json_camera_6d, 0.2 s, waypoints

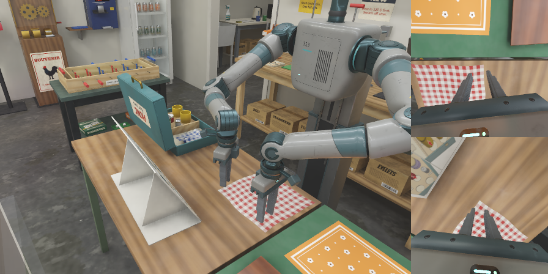R 75 168 1085, 0 87 49, 44 -45 78, 26. L 197 254 931, 0 87 49, -73 33 -59, 42. Base. Camera 1526, 2 -88 -48
{"right": {"position": [0.075, 0.168, 1.085], "rotation": [-0.900, -0.213, 0.380, 0.436, -0.445, 0.782], "gripper": 0.026}, "left": {"position": [0.197, 0.254, 0.931], "rotation": [0.680, 0.361, -0.638, -0.733, 0.331, -0.594], "gripper": 0.042}, "base": [0.000, 0.000, 0.000]}

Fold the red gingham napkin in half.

{"right": {"position": [0.069, 0.208, 1.106], "rotation": [-0.901, -0.213, 0.379, 0.435, -0.445, 0.783], "gripper": 0.034}, "left": {"position": [0.192, 0.295, 0.954], "rotation": [0.679, 0.367, -0.636, -0.734, 0.324, -0.597], "gripper": 0.034}, "base": [0.000, 0.000, 0.000]}
